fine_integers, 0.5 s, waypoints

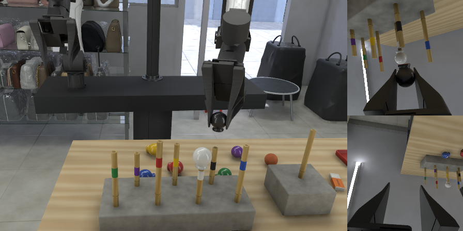R 378 -300 1029, 80 0 -60, 0 100 0, 58. L 674 55 992, 81 -40 -43, 47 88 7, 33. Camera 1199 -142 1252, -89 18 -41, 17 98 5
37824,-30005,102934,73,22162,20,5842,67427,5468,99200,5317,19485,-2470,3273

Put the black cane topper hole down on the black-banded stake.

37770,-29976,102822,60,22311,22,5842,68080,5217,97566,5112,19565,-2537,2276
